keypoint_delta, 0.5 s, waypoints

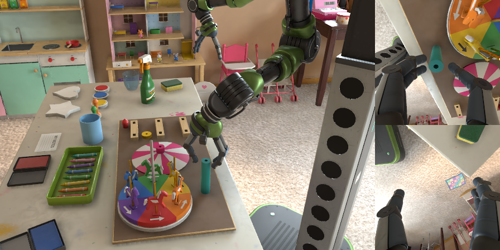R 98 531 1641, -1 100 1, -76 -2 65, 126, tips 0 -75 146, 12 74 147, -12 74 147. L 49 581 814, 0 100 0, -97 0 25, 41, tips 0 29 145, 12 -28 147, -12 -28 146. Base. Camera 707, 0 50 87, 100 0 0

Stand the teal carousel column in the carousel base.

R499500500500501500500501500 L500504500508501499493501503t500496500i500505500m500504500 B500500500
